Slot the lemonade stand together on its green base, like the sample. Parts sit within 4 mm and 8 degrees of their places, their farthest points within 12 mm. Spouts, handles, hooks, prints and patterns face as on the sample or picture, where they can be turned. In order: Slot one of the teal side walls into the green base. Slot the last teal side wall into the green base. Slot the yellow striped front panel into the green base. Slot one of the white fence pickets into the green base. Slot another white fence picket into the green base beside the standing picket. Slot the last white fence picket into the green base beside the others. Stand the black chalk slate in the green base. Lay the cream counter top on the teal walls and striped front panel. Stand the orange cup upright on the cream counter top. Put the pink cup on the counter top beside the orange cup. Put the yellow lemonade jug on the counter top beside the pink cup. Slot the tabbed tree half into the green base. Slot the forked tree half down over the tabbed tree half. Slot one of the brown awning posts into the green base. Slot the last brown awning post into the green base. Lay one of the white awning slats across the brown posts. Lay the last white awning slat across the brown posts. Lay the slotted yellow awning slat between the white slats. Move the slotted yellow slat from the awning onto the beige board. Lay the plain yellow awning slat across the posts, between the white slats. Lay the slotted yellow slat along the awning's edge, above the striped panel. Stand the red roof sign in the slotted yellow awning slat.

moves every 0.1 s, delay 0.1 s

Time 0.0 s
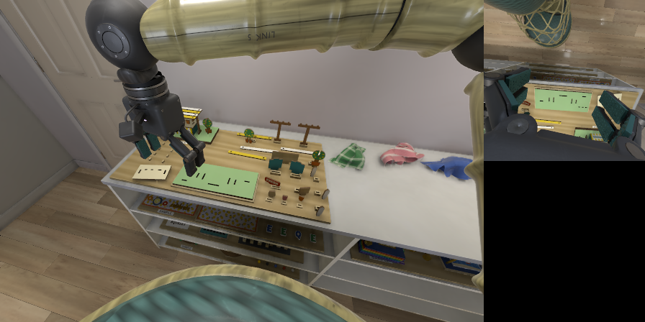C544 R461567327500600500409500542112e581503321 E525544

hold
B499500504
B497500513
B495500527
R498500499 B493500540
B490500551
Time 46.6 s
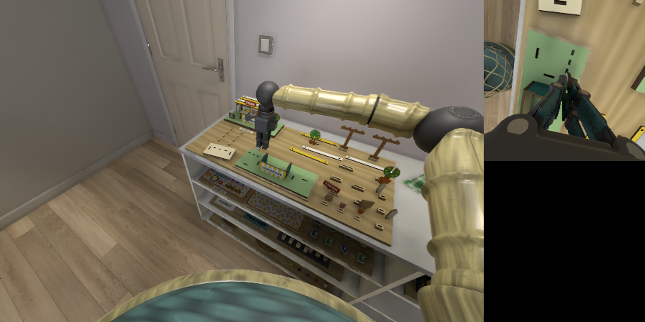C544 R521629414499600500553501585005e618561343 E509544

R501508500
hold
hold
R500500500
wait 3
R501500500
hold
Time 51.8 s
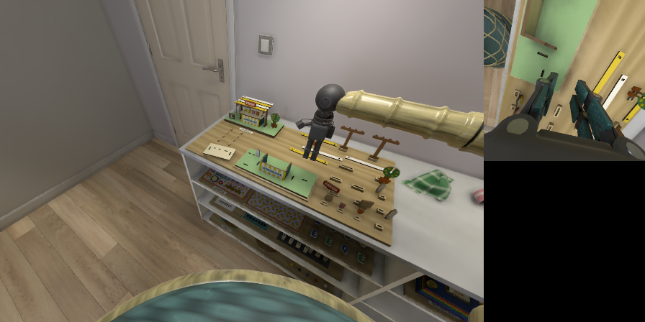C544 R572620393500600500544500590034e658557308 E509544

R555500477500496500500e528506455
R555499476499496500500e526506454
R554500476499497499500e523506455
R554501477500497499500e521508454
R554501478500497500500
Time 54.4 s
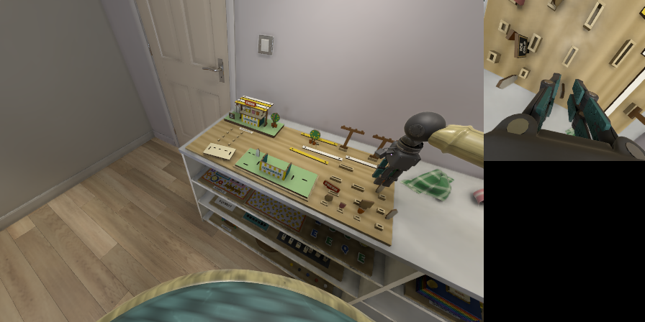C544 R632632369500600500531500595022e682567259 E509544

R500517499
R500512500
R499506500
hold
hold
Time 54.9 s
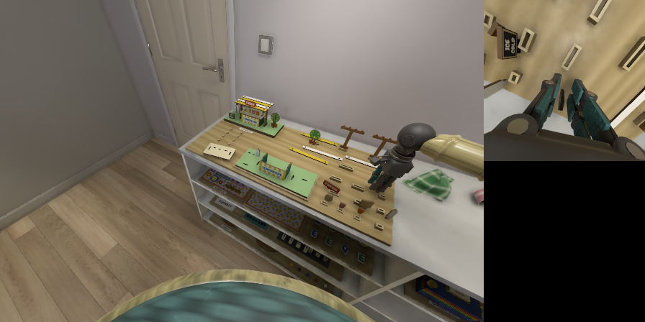C544 R632639368500600500531500595022e682568259 E509544

hold
R500499500500500500478
hold
R499499500
hold
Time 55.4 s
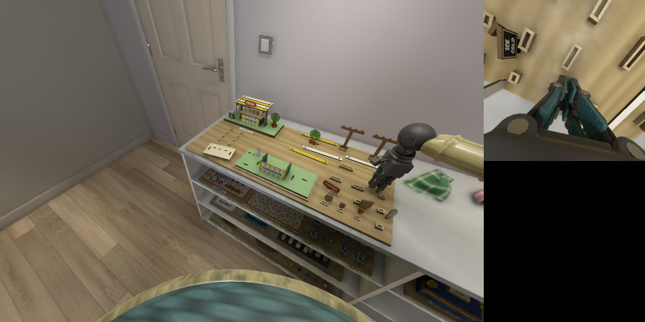C544 R632639368500600500531500595005e682568259 E509544

hold
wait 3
R499487500e500502500
R497475501
R489467504500501500500
R478465509
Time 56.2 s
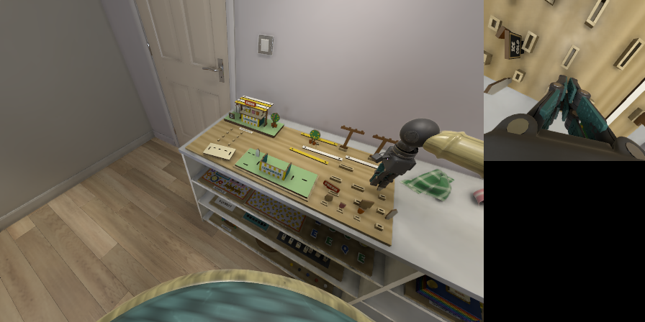C544 R631633369500600500532500595005e681567260 E509544

R464469516499502500500
R454476520499502500500
R447481524500502500500
R444486525500503500500e481492548
R442490525500503500500
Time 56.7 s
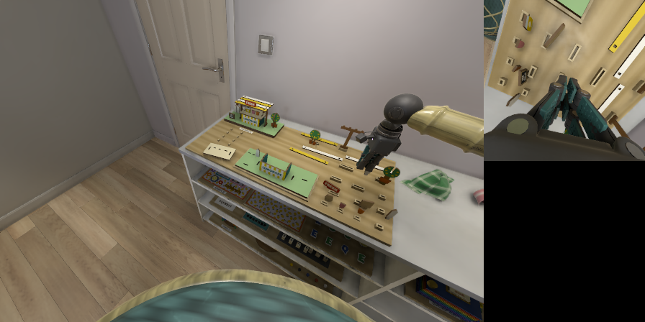C544 R612620377500600500535500594005e676561275 E509544

R442494525500503500500
R442495526501503500500
R442496526501503501500e470495548
R442497525501504501500
R442499525500504500500
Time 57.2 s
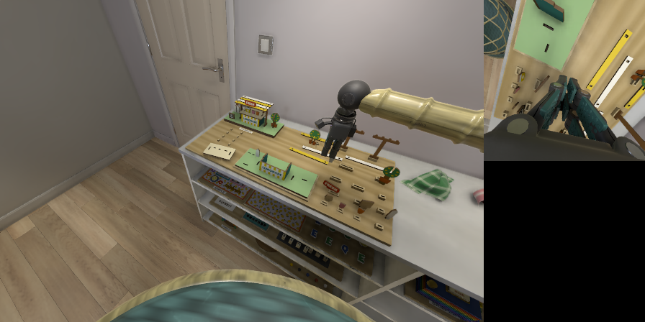C544 R581616391500600500540500592005e662557302 E509544

R442500525500503500500
R441500525501503500500e461498542
R442500525501503500500e459500540
R443500526501503501500e457499538
R443499526501503501500e455499536
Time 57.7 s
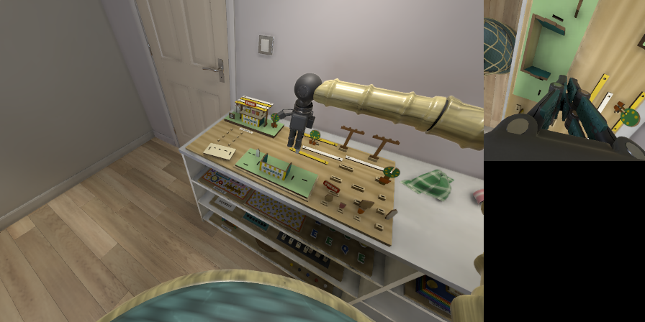C544 R550616404500600499546501589005e641554326 E509544

R443499525501503500500
R444500525501503500500
R445502524501503500500
R454512520501503500500
R465523516
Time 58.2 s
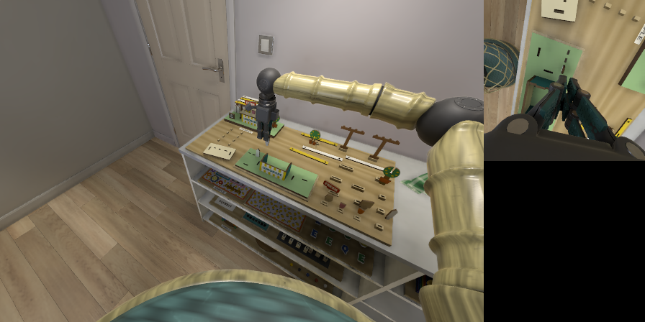C544 R519616418500600499551501586005e615553344 E509544

R479531510501501501500e482521511
R490534505
R498527502
R500517501500501500500
R501508500
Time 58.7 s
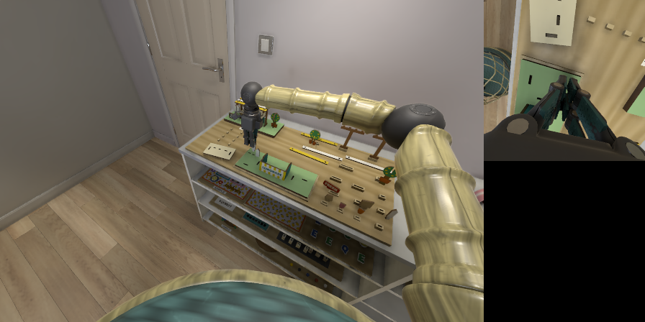C544 R508631423500600500553500585005e604561350 E509544

hold
hold
hold
hold
hold
hold
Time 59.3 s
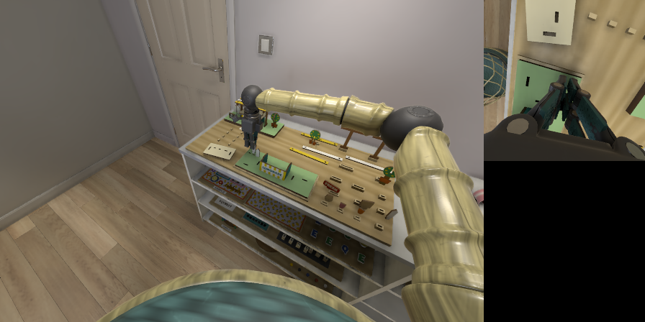C544 R509633423500600500553500585005e604562350 E509544

R500500499
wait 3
R500503500
R499506499
R499507499
R500506499
R500504500
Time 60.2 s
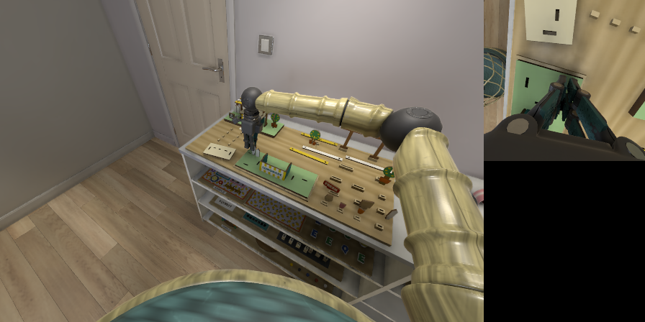C544 R508635422500600500553500585005e604563350 E509544

hold
hold
hold
R500505499
R500511499
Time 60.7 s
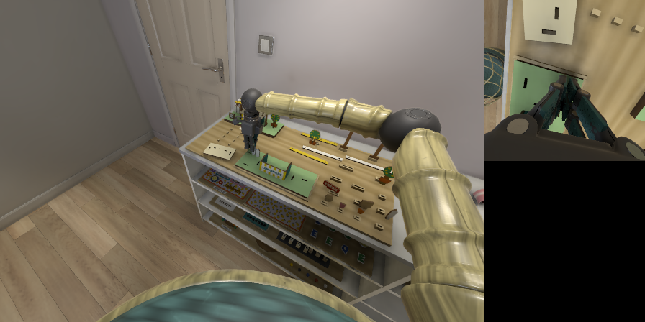C544 R508637422500600500553500585005e604564351 E509544

R500513500
R500510500
R500509500
hold
hold
R500506500500500501511
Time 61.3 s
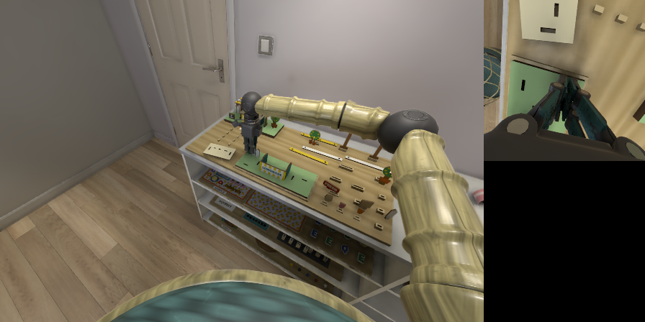C544 R508639423500600500553500585005e604565351 E509544

R500503500
R500502500
hold
hold
hold
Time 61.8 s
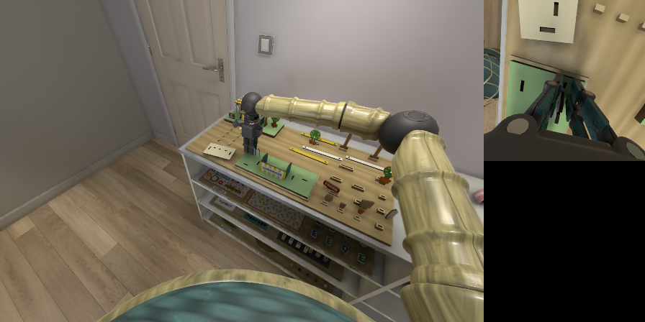C544 R509639422499600500553501585017e604565351 E509544

hold
hold
hold
R500487500
R500474499500500500517
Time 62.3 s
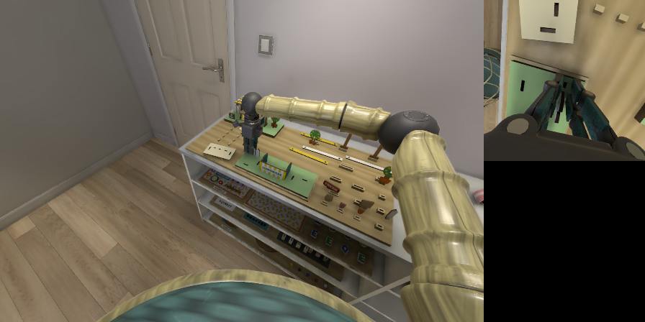C544 R509638422499600500553501585017e605564350 E509544

R503465497
R509464493500499500500
R524470483500498500500e527486486
R539478472500497500500e542491478
R548488466500497500500e551495471
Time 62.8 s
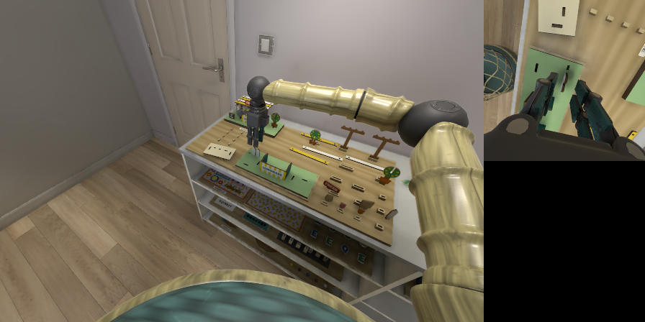C544 R516622417500600500552500586034e611557347 E509544

R551494464499497500500e553498467
R551499463499497500500
R552501462499496499500
R553501462499496499500
R552500462499496500500e547505456
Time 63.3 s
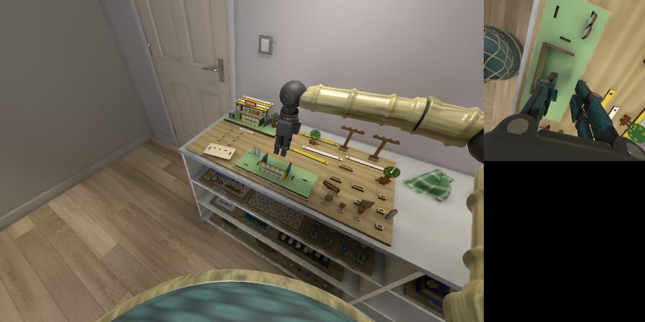C544 R543620398500600501546499589034e638555329 E509544

R551500462499496500500
R553501462499495500500
R553501462499495499500
R552501462499496499500e537506446
R551501463499496500500e534509444
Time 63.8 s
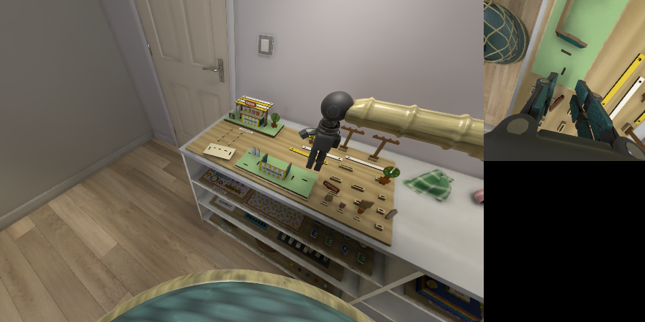C544 R571620378500600501539499592034e662557303 E509544

R552500463499496500500e531510442
R552500463499496499500e528510441
R552500462499496499500
R552501462499496500500
R552501462499496500500
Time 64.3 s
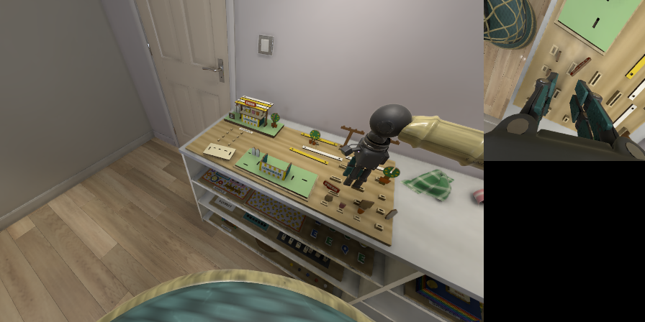C544 R602620356499600501531500595034e680563264 E509544

R550504464499496499500
R546507466499497499500
R538511472
R529515480500499500500
R516516489
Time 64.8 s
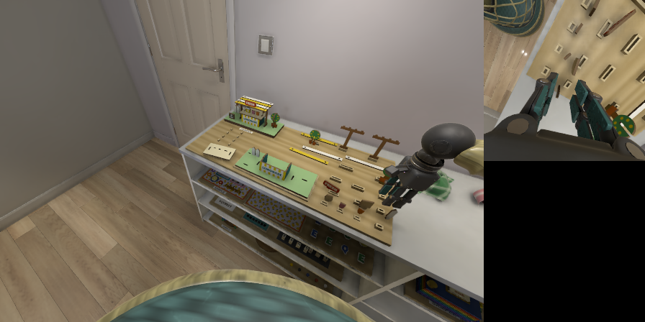C544 R624624340499600500527500596034e685569236 E509544

R505514496499499499500
R500507499
hold
hold
hold
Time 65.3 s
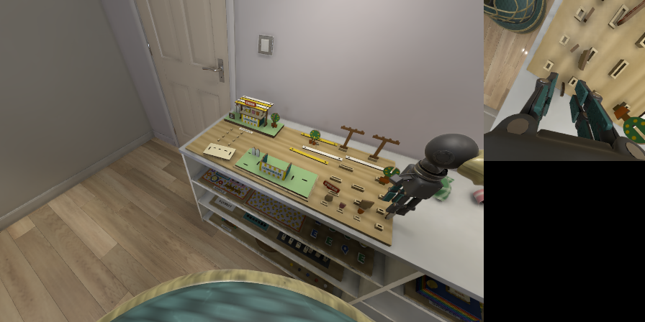C544 R626628339500600500526500597034e685569234 E509544

hold
hold
R499500500
R499500501
hold
hold
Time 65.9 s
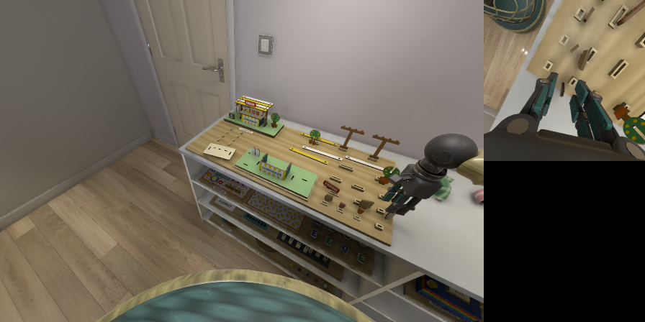C544 R626628339500600500526500597034e685569234 E509544

hold
R499507500500500500488
R499514500
R500520500501501500500
R500521501
R500517500500500500500
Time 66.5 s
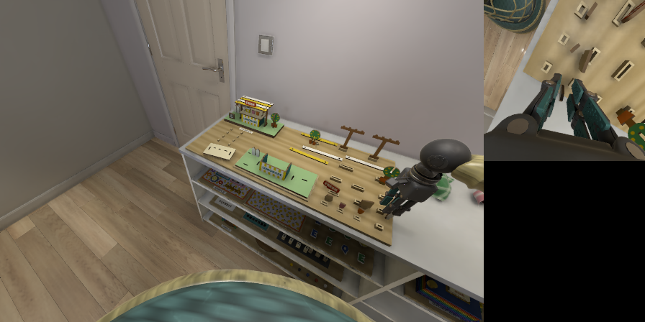C544 R626635339500600500527500596022e685570234 E509544

R499512500
R499506500
hold
hold
R499499500500500500478
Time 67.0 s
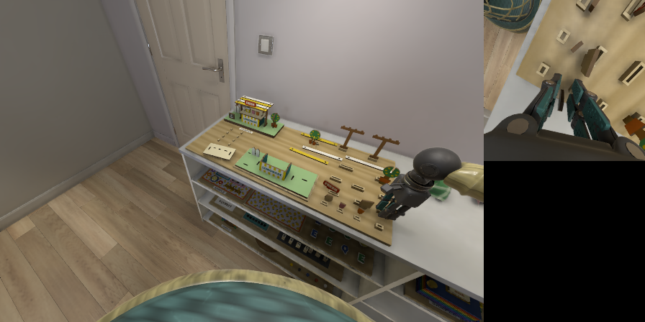C544 R626639339500600500526500596022e685571235 E509544

hold
hold
hold
hold
hold
R499488500
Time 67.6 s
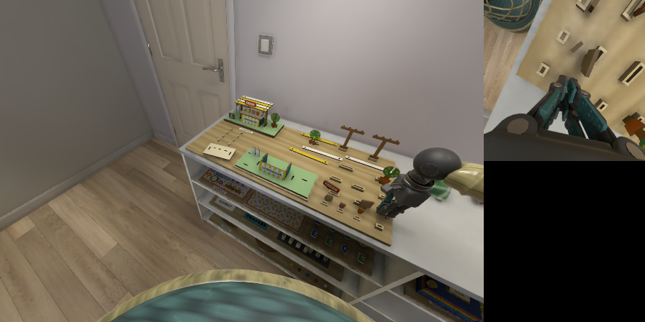C544 R626639339500600500526500596005e685571235 E509544

R498475501
R490467506500501500500e500497510
R480466514500502500500
R467471524
R457475531500502500500
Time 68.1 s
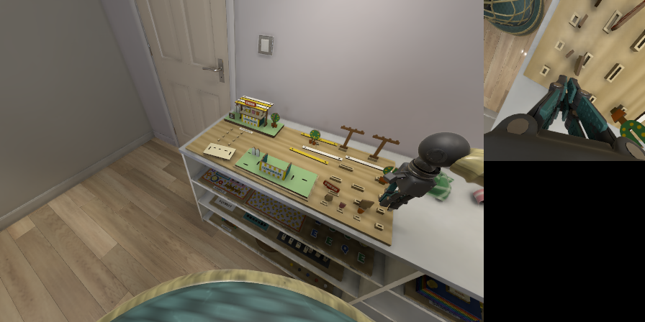C544 R621627342500600500528500596005e685569239 E509544

R452481534500503500500
R449486536500503500500
R449491536500503500500e482488562
R448493537501504500500e478489561
R448495536501504500500e475490559
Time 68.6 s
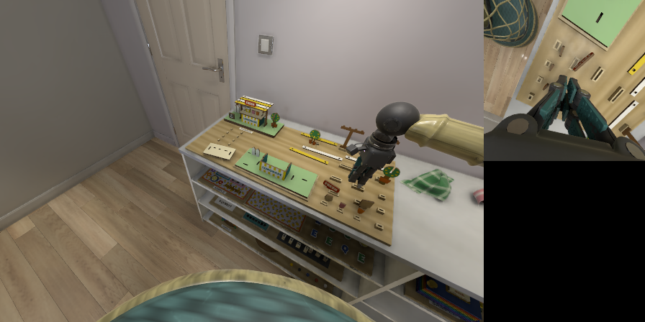C544 R594617362500600499533501594005e675559278 E509544

R448495536501503500500e472492558
R449497537501503501500
R449499537500504501500
R449500537500504500500
R448500537501504500500e461495549
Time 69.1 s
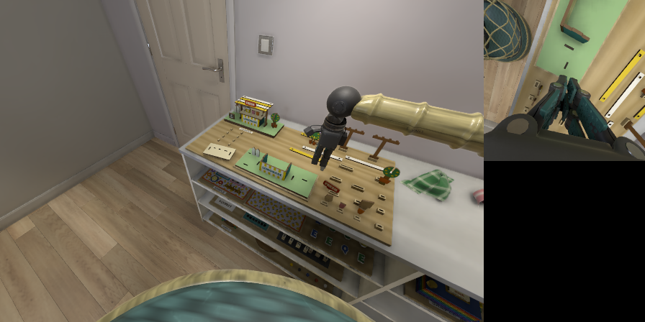C544 R569616380500600499539501592005e661555303 E509544

R448499537501504500500e459499547
R449499536501504500500
R449500537501504500500
R449501537501503500500
R449500537501503500500e452502536
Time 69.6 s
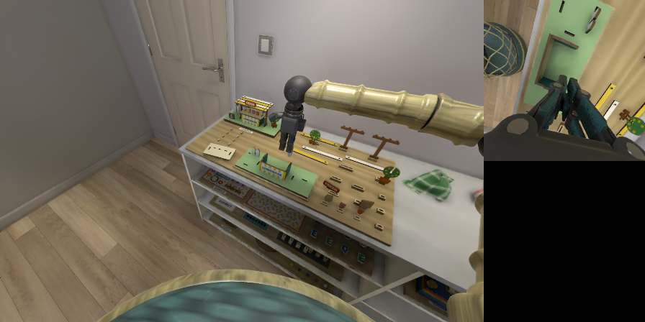C544 R541616399500600499546501589005e638553329 E509544

R450500537501504500500
R451501536501503501500
R452502535502503501500
R460512529
R469523523501502500500
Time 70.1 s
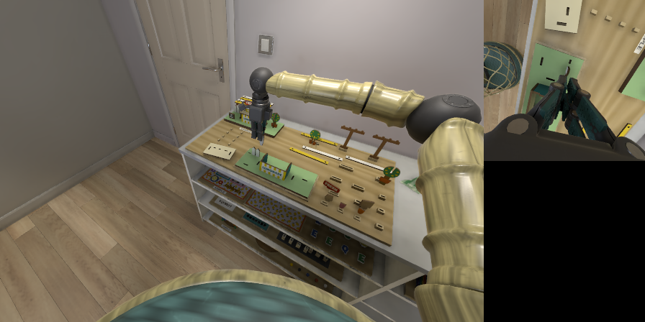C544 R511616420500600499551501586005e605554349 E509544

R482532515
R492534508501501500500
R499527503501501500500
R501517501e501513501
R501508500
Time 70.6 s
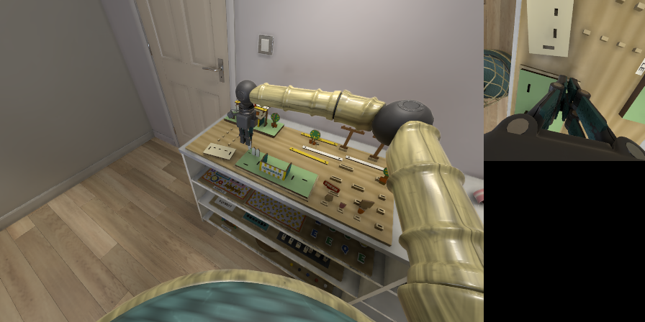C544 R503631426500600500553500585005e598561352 E509544

hold
hold
hold
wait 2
R501500500
hold
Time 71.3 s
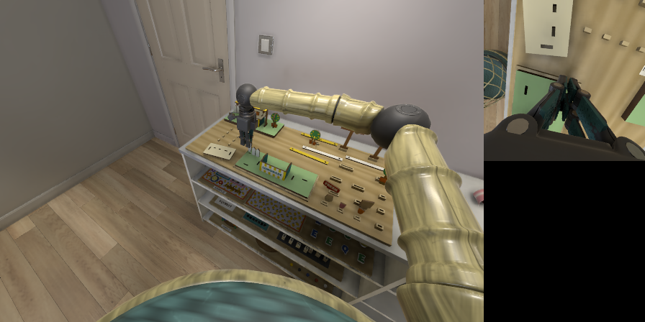C544 R504633426500600500553500585005e599562352 E509544

hold
hold
R500501499
R499502498
R499504498
R499505499
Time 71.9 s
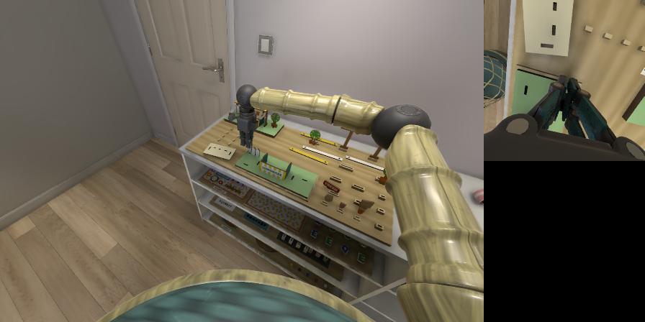C544 R504633425500600500553500585005e599563352 E509544

R500506500
R500506500
hold
hold
R500507500
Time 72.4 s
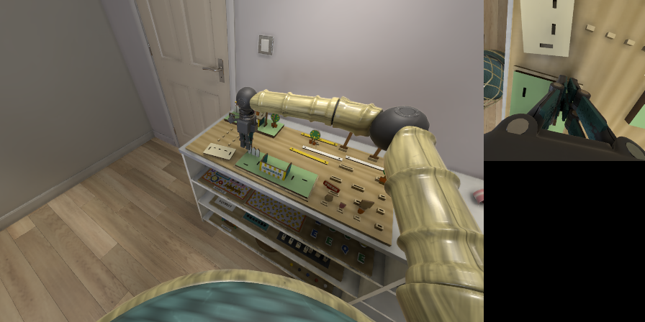C544 R504636425500600500553500585005e599564353 E509544

R500512500
R500513500
R500511500
hold
hold
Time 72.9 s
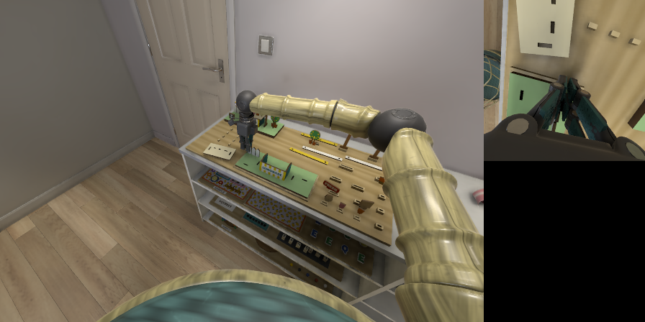C544 R504639426500600500553500585005e598565353 E509544

R500506500500500501511
R500503499
hold
R500497500500500500500
hold
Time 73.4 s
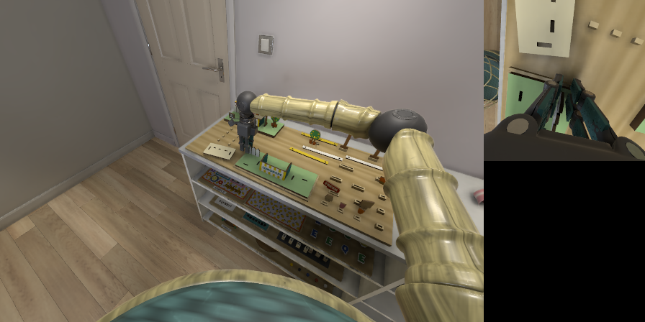C544 R504639425500600500553500585017e599565353 E509544

hold
hold
hold
hold
hold
R500488500
